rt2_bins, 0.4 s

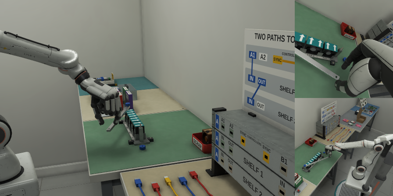R 496 -35 112, 3 -3 -100, 80 -59 4, 22, tips 21 36 177, 21 97 178, 9 61 106, -14 57 94, -31 55 84. Base. Camera 120 -1239 530, 41 88 -25, 90 -43 -4

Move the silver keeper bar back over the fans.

0 128 128 111 128 128 128 214 128 128 128 128 128 128 128 128 128 128 128 128 128 128 128 128 128 128
